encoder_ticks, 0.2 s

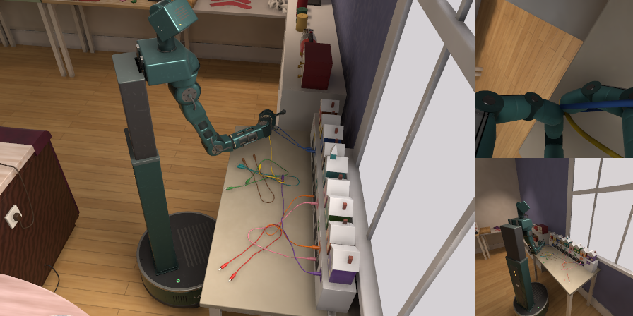R joints -6 13 84 77 -55 103, 561 220 63, 35 59 -73, -36 -63 -69, 2, tips 0 0 130, 14 8 134, -10 6 139. Torso joints 644. Base. Camera -168 -1268 1309, 26 69 -67, 94 -34 2
1978,2202,3000,2921,1417,3220,2,0,0,130,14,8,134,-10,6,139,644,0,0,2048

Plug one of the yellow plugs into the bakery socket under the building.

2023,2225,2960,2915,1341,3211,0,0,-1,131,-4,-3,126,5,-3,126,644,0,0,2049
